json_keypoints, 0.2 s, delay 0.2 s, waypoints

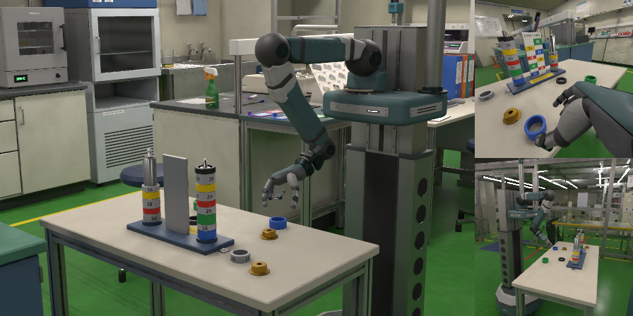R 400 -40 58, 59 39 -71, 56 -83 0, 43, tips 15 7 125, 15 87 125, 6 43 74. Base. Camera 1730 1159 593, -68 -70 -22, -72 70 -1
{"arm": {"points": [329.9, -87.5, 142.7, 382.7, -13.9, 57.9, 418.0, -66.3, 57.9], "thumb": [15.0, 6.8, 124.7], "index": [15.1, 86.6, 125.2], "middle": [6.5, 43.3, 74.0]}, "base": [0.0, 0.0, 0.000]}

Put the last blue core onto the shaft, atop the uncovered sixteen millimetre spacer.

{"arm": {"points": [334.9, -82.3, 136.8, 389.6, -11.4, 51.8, 421.5, -60.0, 51.6], "thumb": [15.0, 9.8, 124.7], "index": [15.1, 81.6, 125.2], "middle": [6.5, 43.3, 73.3]}}
